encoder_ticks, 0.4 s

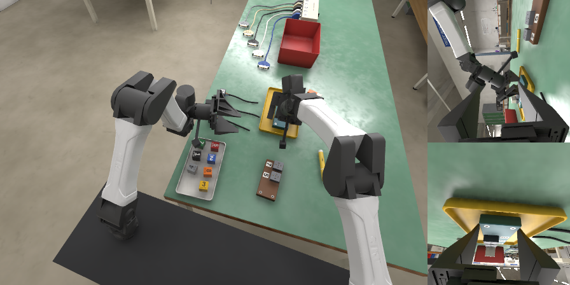R joints 27 64 48 31 103 19, 626 -44 18, 63 6 -78, -7 100 2, 75. L joints 3 46 119 -73 18 91, 468 106 122, 27 -96 -1, -4 0 -100, 75. Camera 20 24 693, 51 19 -84, 34 -94 0
2352,2781,2590,2400,3224,2260,75,2077,2569,3403,1213,2253,3084,75

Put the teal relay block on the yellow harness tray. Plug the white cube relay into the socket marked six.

2353,2712,2656,2415,3224,2261,75,2077,2569,3403,1213,2253,3084,75
